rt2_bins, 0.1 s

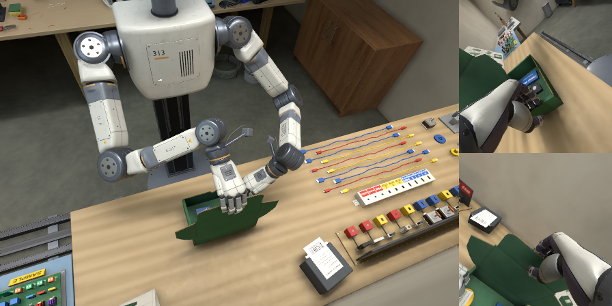R 573 45 270, 23 -1 -97, 97 11 23, 16, tips 15 32 124, 21 63 125, 4 62 125, -12 60 122, -27 64 109. L 470 165 90, 1 0 -100, 2 100 0, 22, tips 15 -28 124, 21 -64 125, 4 -65 125, -13 -66 122, -27 -69 110. Base. Camera 874 -139 1002, -52 26 -81, 35 93 7

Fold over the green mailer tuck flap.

0 128 128 128 128 128 128 234 128 129 128 128 127 128 128 127 128 128 127 128 128 127 128 128 128 128 128 128 128 193 128 128 128 128 128 128 128 128 128 128 128 128 128 128 128 128 128 128
